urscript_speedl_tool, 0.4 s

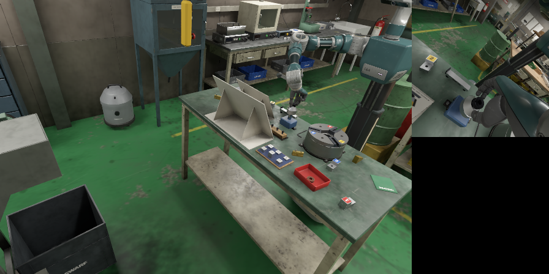R 563 648 1305, 1 100 0, 78 -1 62, 34, tips 15 23 125, 24 71 125, 7 71 125, -10 40 65, -22 39 58. Base. Camera 1618, 3 58 82, 100 -6 0

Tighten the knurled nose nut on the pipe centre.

speedl(in_tool([0.001, 0.000, 0.000, 0.02, 0.00, -2.23]), a=5)
rq_move(166)
set_thumb([0.000, 0.000, 0.000])
set_index([0.000, 0.000, 0.000])
set_middle([0.000, 0.000, 0.000])
set_ring([0.000, 0.000, 0.000])
set_little([0.000, 0.000, 0.000])
set_base([0.000, 0.000, 0.000])
